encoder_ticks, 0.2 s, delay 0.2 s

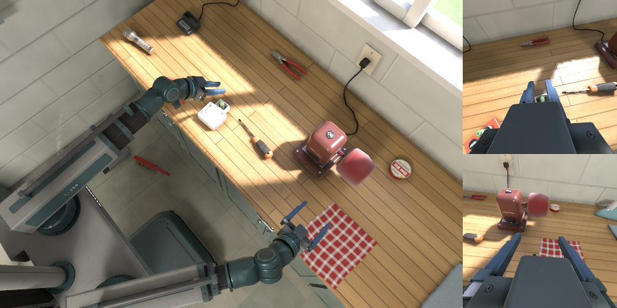R joints 28 3 9 41 -42 -49, 619 -359 195, 86 3 -50, 3 -100 0, 80. L joints 4 38 47 14 -43 -18, 712 181 158, 75 -10 -66, -14 -99 0, 24. Torso joints 706. Camera 359 -346 1169, 20 29 -94, 75 -66 -4
2370,3,9,2513,1573,1488,80,2096,38,47,2202,1564,1843,24,706

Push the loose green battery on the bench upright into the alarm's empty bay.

done
